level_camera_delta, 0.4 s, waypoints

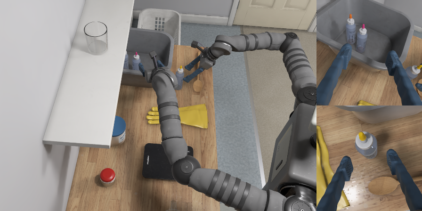R 205 1201 1097, -52 85 8, 15 0 99, 66. L 16 1065 1009, -21 52 83, 97 0 25, 66. Camera 1317, 4 80 60, 100 -5 0

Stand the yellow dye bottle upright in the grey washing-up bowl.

R458561505500500501500 L500500500
